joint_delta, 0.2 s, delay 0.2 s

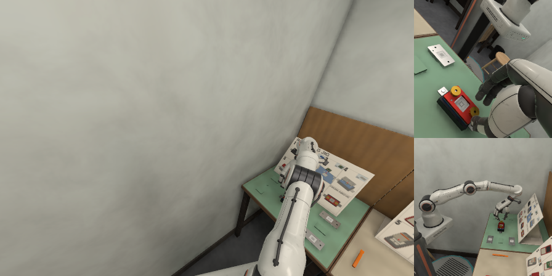R joints 46 69 38 -55 146 126, 474 -443 89, -2 3 -100, -64 77 4, 33, tips 21 40 176, 33 93 178, 9 94 177, -14 57 94, -31 55 84. Torso joints 556. Base. Camera 29 138 840, 82 -14 -56, -17 -99 0

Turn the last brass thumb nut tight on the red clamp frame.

R493403595499507502517t500492500i500508500m500508500r500500500l501501499 B500500500
